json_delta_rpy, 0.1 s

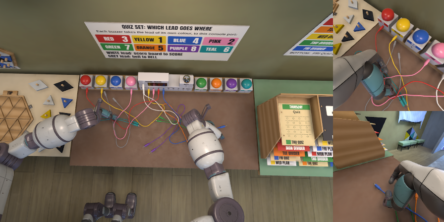R 631 -698 52, 26 -34 -90, -78 -63 2, 13, tips 24 35 133, 26 82 136, 8 54 93. L 689 -100 83, 1 -63 -78, -39 -72 58, 10, tips 24 -36 133, 26 -80 135, 9 -54 93. Base. Camera 469 -406 1236, 22 0 -98, 3 -100 1

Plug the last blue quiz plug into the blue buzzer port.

{"right": {"position": {"x": 3.5, "y": -9.5, "z": -5.6}, "rotation": {"roll": 0.0, "pitch": 0.0, "yaw": 1.9}, "grip": 0.14}}
